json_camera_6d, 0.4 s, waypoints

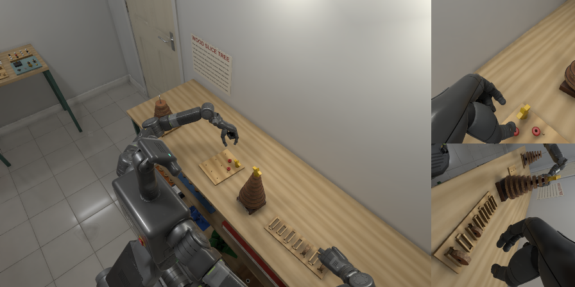R 446 454 1034, 39 27 88, -70 -54 48, 28, tips 15 25 125, 23 68 125, 7 69 126, -10 40 66, -21 39 60. L 80 0 1439, 8 90 43, -98 15 -14, 20, tips 15 -23 124, 15 -71 125, 7 -43 74, -10 -41 66, -21 -39 60. Base. Camera 1253, 0 -66 -75
{"right": {"position": [0.446, 0.454, 1.034], "rotation": [-0.602, 0.799, 0.018, -0.698, -0.536, 0.475], "gripper": 0.028, "thumb": [0.015, 0.025, 0.125], "index": [0.023, 0.068, 0.125], "middle": [0.007, 0.069, 0.126], "ring": [-0.010, 0.040, 0.066], "little": [-0.021, 0.039, 0.060]}, "left": {"position": [0.080, 0.000, 1.439], "rotation": [0.190, 0.410, -0.892, -0.978, 0.154, -0.138], "gripper": 0.020, "thumb": [0.015, -0.023, 0.124], "index": [0.015, -0.071, 0.125], "middle": [0.007, -0.043, 0.074], "ring": [-0.010, -0.041, 0.066], "little": [-0.021, -0.039, 0.060]}, "base": [0.000, 0.000, 0.000]}

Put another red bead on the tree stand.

{"right": {"position": [0.448, 0.516, 1.095], "rotation": [-0.612, 0.791, 0.016, -0.692, -0.545, 0.474], "gripper": 0.028, "thumb": [0.015, 0.025, 0.125], "index": [0.023, 0.068, 0.125], "middle": [0.007, 0.069, 0.126], "ring": [-0.010, 0.040, 0.066], "little": [-0.021, 0.039, 0.060]}, "left": {"position": [0.081, 0.068, 1.511], "rotation": [0.154, 0.414, -0.897, -0.985, 0.130, -0.109], "gripper": 0.020, "thumb": [0.015, -0.023, 0.124], "index": [0.015, -0.071, 0.125], "middle": [0.007, -0.043, 0.074], "ring": [-0.010, -0.041, 0.066], "little": [-0.021, -0.039, 0.060]}, "base": [0.000, 0.000, 0.000]}
